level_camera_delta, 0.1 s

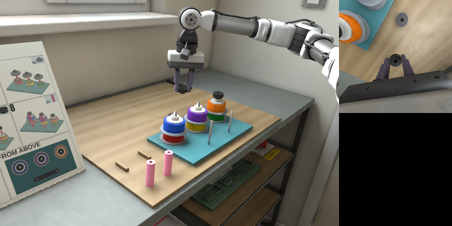R 67 319 909, 0 100 0, -99 0 -13, 31. Base. Camera 404, 3 41 91, 100 -7 0

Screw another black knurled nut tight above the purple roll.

R510481456499446500490 B500500500
